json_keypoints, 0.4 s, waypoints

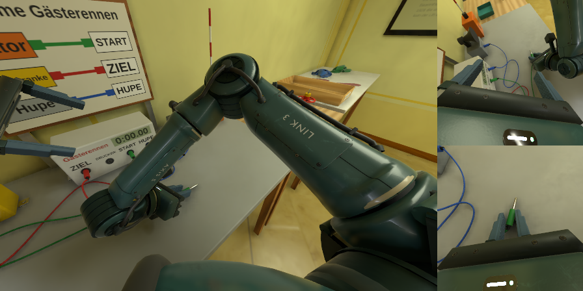R 388 -30 15, 45 -60 -66, -80 -60 0, 22. L 456 145 245, 18 -78 -61, -92 9 -38, 110. Base. Camera 108 -32 397, 72 -29 -62, -38 -93 0
{"right": {"points": [334.3, 41.6, 95.2, 405.3, -17.3, 15.5, 371.6, -42.7, 15.4]}, "left": {"points": [434.2, 238.3, 317.7, 395.7, 150.8, 220.4, 515.4, 139.7, 269.8]}, "base": [0.0, 0.0, 0.000]}

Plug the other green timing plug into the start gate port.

{"right": {"points": [334.5, 41.3, 94.8, 396.7, -23.8, 14.9, 380.7, -35.8, 14.8]}, "left": {"points": [434.6, 238.4, 317.6, 396.1, 150.9, 220.2, 515.9, 139.8, 269.6]}, "base": [0.2, 0.1, 0.000]}
